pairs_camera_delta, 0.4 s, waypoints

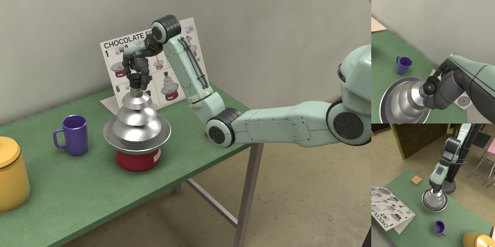R -167 -148 1480, -7 80 60, -66 -49 58, 42, tips 19 14 148, 20 98 150, 8 53 83, -14 50 74. Camera 1128, 5 -80 -60

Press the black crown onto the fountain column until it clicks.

position x=+3 y=-26 z=-19 rotation rx=-0.2 ry=+0.5 rz=+0.6 grip=+1 thumb thumb_x=+0 thumb_y=+0 thumb_z=+0 index index_x=+0 index_y=+0 index_z=+0 middle middle_x=+0 middle_y=+0 middle_z=+5 ring ring_x=+0 ring_y=-2 ring_z=+5
